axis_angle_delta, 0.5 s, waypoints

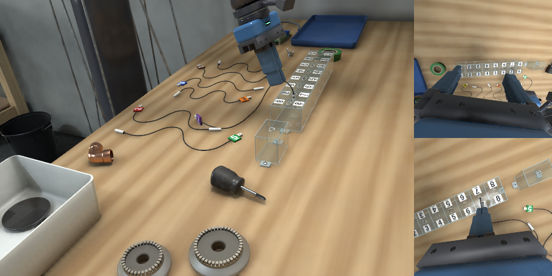R 514 37 77, 38 6 -92, 15 -99 0, 1. L 540 210 216, 12 -8 -99, 17 -98 10, 94. Base. Camera 949 -501 369, -67 53 -52, 66 74 -10

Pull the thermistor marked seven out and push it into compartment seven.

right position: 0.0 0.1 -1.3; rotation: -0.14 0.99 0.00 20.1; gripper: 0.0
left position: 0.0 0.0 0.0
base: 0.0 0.0 0.0
